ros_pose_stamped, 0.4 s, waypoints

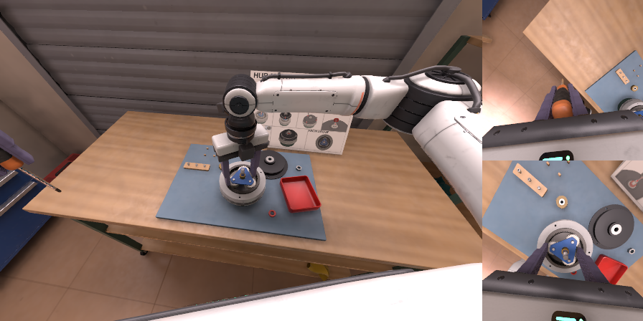R 434 -51 102, 0 0 -100, 25 -97 0, 74. L 409 401 271, 0 0 -100, 64 -77 0, 29. Base. Head -8 49. Camera 147 -11 509, 65 -9 -75, -14 -99 0
right_pose: {position: {x: 0.4345, y: -0.0508, z: 0.1019}, orientation: {x: -0.992, y: -0.128, z: -0.001, w: 0.002}}
right_gripper: {position: 0.0741}
left_pose: {position: {x: 0.4094, y: 0.4008, z: 0.2713}, orientation: {x: 0.940, y: 0.340, z: 0.002, w: 0.001}}
left_gripper: {position: 0.0285}
base: {forward: 0.0000, left: 0.0000, turn_left: 0.000}
head: {pan: -0.143, tilt: 0.855}

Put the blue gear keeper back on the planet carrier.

right_pose: {position: {x: 0.4359, y: -0.0534, z: 0.1475}, orientation: {x: -0.993, y: -0.121, z: -0.002, w: 0.002}}
left_pose: {position: {x: 0.4094, y: 0.4007, z: 0.2716}, orientation: {x: 0.940, y: 0.340, z: 0.002, w: 0.001}}
left_gripper: {position: 0.0000}
base: {forward: -0.0001, left: 0.0000, turn_left: 0.000}
